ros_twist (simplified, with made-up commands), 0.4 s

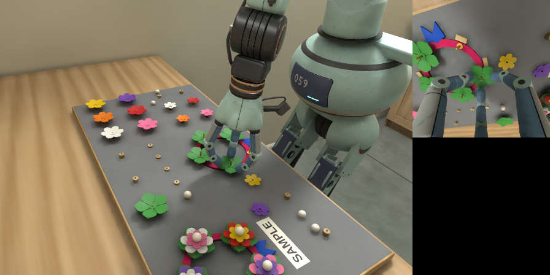R 440 157 45, 9 -3 -100, 67 74 4, 34, tips 0 -24 147, 23 15 146, -20 11 145. Base. Camera 752 558 437, -44 -70 -56, -86 50 5

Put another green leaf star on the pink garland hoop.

twist: {linear: {x: 0.002, y: 0.000, z: 0.015}, angular: {x: 0.00, y: 0.00, z: 0.00}}
gripper: {position: 0.072}
thumb: {thumb_x: 0.000, thumb_y: -0.051, thumb_z: 0.002}
index: {index_x: 0.040, index_y: 0.023, index_z: 0.002}
middle: {middle_x: -0.040, middle_y: 0.022, middle_z: 0.002}
cmd_vel: {linear: {x: 0.000, y: 0.000}, angular: {z: 0.000}}
